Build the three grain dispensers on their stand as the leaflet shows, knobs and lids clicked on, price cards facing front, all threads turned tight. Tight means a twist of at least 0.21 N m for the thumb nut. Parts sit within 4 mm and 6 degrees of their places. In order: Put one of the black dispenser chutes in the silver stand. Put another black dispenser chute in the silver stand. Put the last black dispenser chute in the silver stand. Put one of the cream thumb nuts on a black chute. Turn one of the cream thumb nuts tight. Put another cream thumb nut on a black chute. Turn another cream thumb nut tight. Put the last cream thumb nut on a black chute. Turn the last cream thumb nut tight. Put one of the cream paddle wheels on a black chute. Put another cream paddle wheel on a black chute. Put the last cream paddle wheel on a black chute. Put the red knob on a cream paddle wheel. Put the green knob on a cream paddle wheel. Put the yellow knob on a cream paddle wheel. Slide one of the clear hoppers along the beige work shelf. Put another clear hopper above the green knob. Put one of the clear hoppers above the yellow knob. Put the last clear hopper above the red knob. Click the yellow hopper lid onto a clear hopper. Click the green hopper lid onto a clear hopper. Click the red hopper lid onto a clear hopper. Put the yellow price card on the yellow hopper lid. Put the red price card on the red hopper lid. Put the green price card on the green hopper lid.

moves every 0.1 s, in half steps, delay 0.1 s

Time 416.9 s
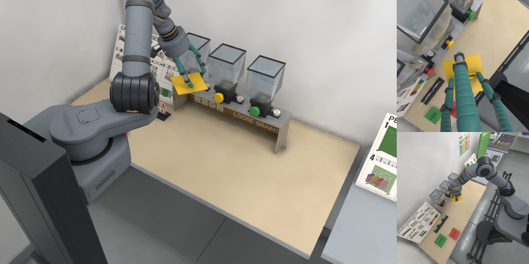C543 R497696544537592513573480435077e463590492

R553434508500436500500
R549436507500440500500
R542446506500448502500
R533456507500456500500
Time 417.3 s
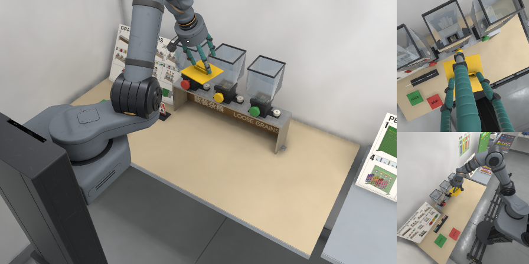C543 R509681545526592530596480479077e474580477

R519476505500472500500
R506492503
hold
hold
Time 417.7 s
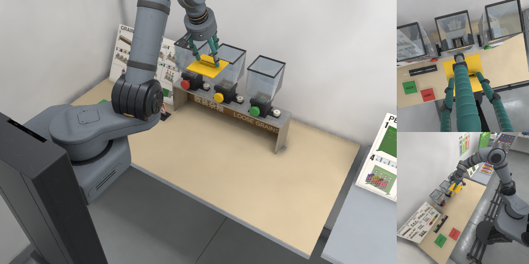C543 R512677546522592533597480491077e477580474

hold
hold
hold
hold
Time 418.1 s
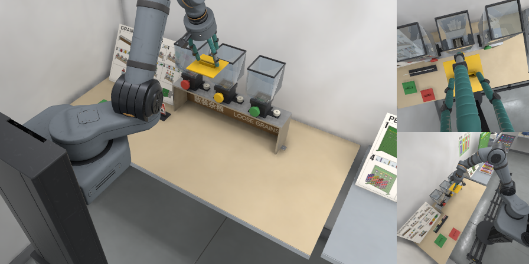C543 R511677546522592533597479491077e476580474

R512500516
R525500536
R533500547
R534500554502500500500
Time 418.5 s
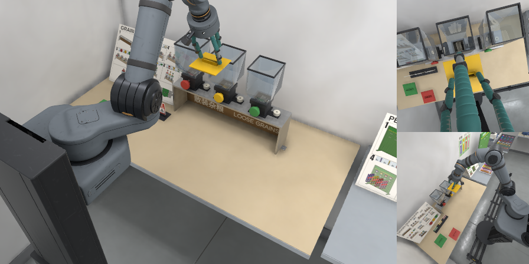C543 R515677551522592532598480491077e478582477

R534498554
R535498552
R534498554
R534498554
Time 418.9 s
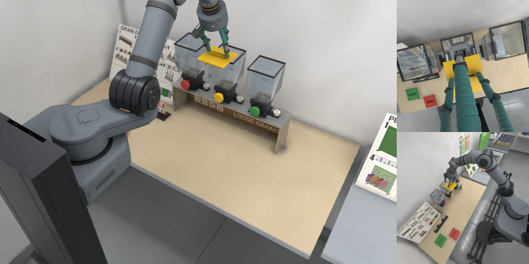C543 R523677562521592533598480491077e482589487

R536498554
R535498552502502498500
R530498545
R523498536504500499500
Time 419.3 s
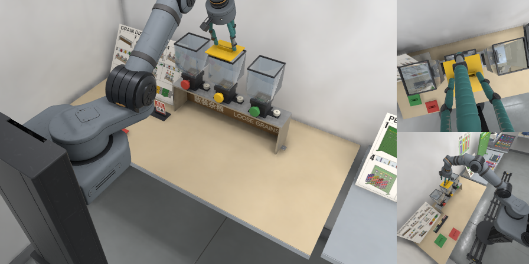C543 R531677574522592533598481490077e486602499

R513498520
hold
R500496500500500500500
hold
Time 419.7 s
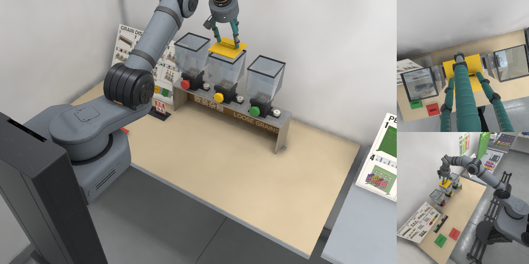C543 R533677577522591534598480490077e487605501

R500500500
hold
hold
hold
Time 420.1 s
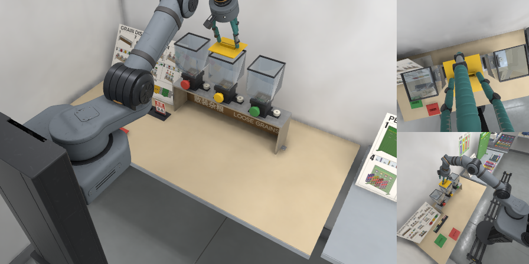C543 R533677577522592534598480490077e487605501

R498508498
R498518498
R500520498
R502516498
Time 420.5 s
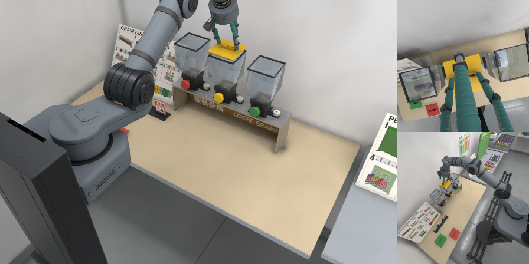C543 R533680576522592534598480490077e487605501

R500514500
R498514500
hold
R500502500
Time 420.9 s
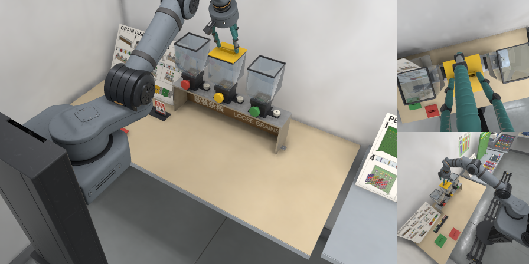C543 R533682577522592534598480490077e487606501

hold
hold
R500502500500500500510
R500502500500500500508
hold
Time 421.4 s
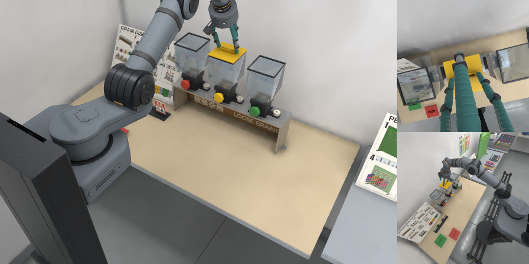C543 R532683577522592534598480490084e487606501

hold
R500502498
R500508498
R500510500500500500460
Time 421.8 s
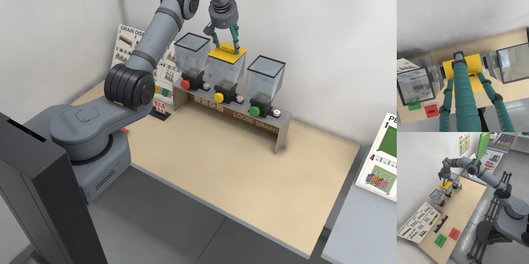C543 R533683576522592534598480490085e487606501

R500506502500500500460
R500500502500500500460
R500498500500500500490
R500498500500500500490
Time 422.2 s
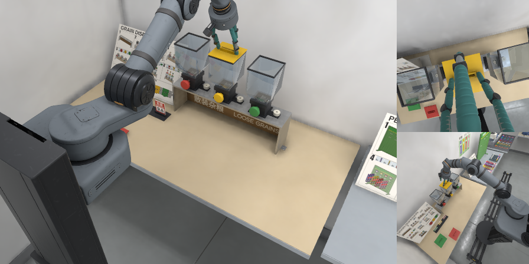C543 R532684576522592534598480490077e487607501

R502500500502500500490
hold
R500500500500500500500
R500500500
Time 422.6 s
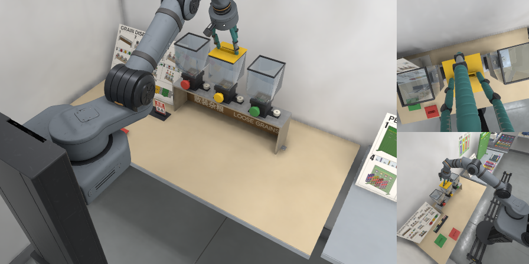C543 R533684576522591534598480490077e488606501

hold
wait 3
R502506502
R502514502
R502520502
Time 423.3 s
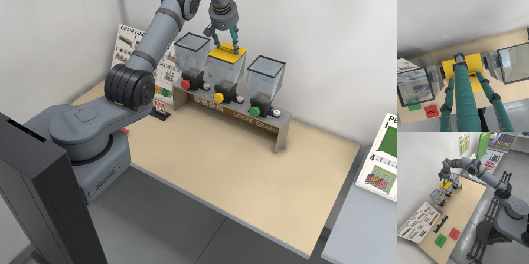C543 R533684576522592534598480490077e487607501

R503526505
R503528505
hold
hold
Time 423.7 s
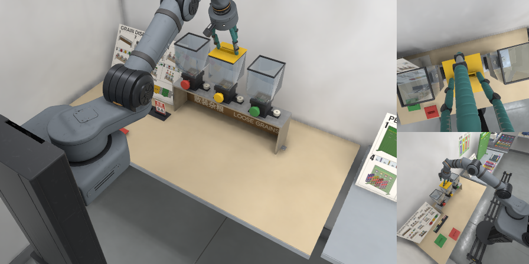C543 R532684576522591534597480490077e488607502

R504520503
R502510502
R502502500
R500494498
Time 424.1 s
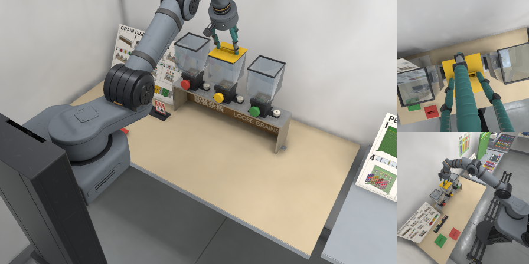C543 R533684576522592534598480490077e487607501

R500492498
hold
hold
hold
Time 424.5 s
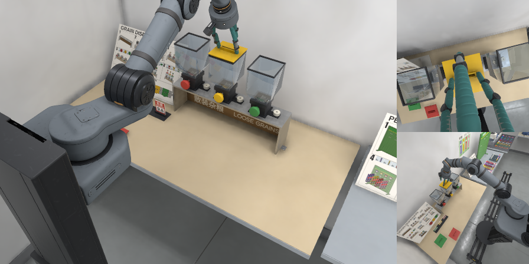C543 R533683576522591534598480490077e487606501

hold
R498482500
R498470500
R498484500
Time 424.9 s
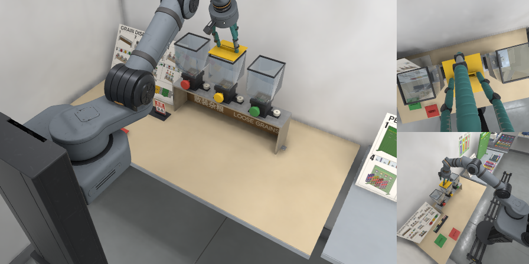C543 R533681576522591534598480490077e487605501

R500510500
R502518502
R502516500
R500514500
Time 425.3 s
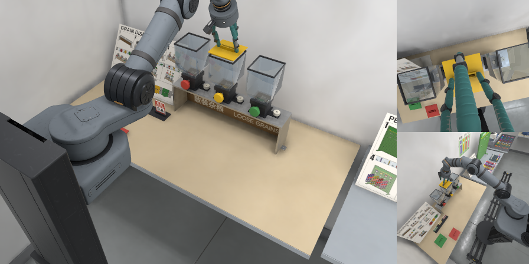C543 R533682577522592534598480490077e487605501

R498512498
R498508500
hold
R500500500
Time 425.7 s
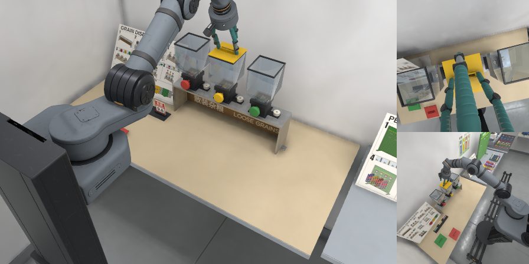C543 R532684576522592534598480490077e487606501

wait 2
R500506500
R502510502
R502516502
R503522505
R503526505
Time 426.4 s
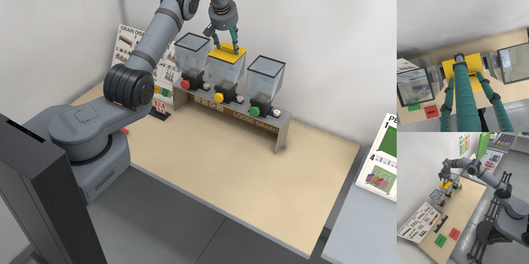C543 R532684576522591534597480490077e487607502

R503530507
R505532507
hold
hold
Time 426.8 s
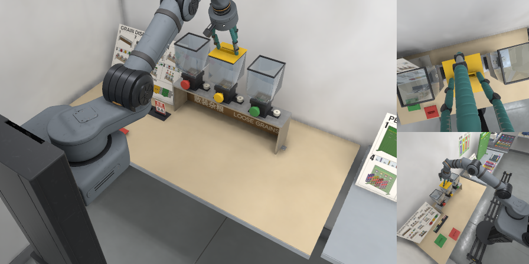C543 R532685576522591534598480490077e488608502

R503520505
R502512502
R502502502
R500494500
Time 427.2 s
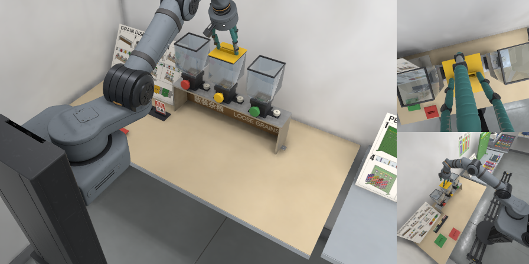C543 R532685576522591534598480490077e487607502

R500492500
hold
R498494498
hold
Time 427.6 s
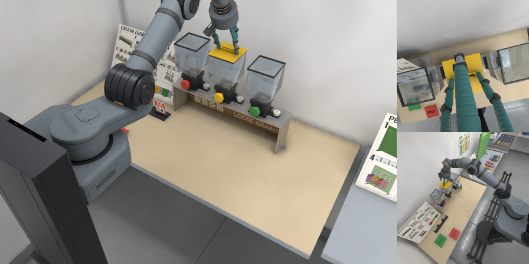C543 R533684576522592534598481490077e487606501

hold
R500498500
hold
hold
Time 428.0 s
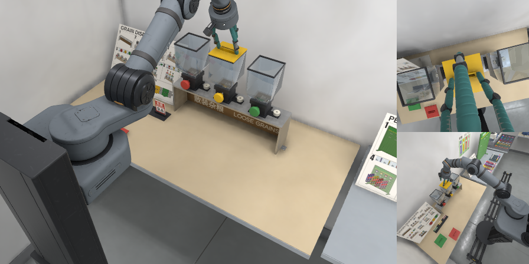C543 R533684576522592534598480490077e487606501

R500502500
R498504500
hold
R500500498
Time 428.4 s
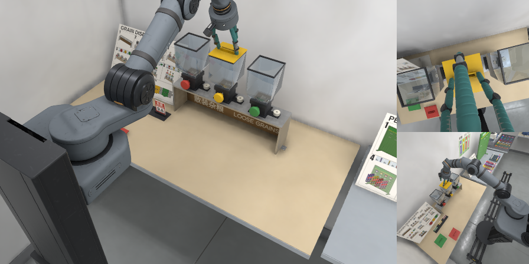C543 R533685577522592534598480490077e487606501

hold
hold
hold
hold
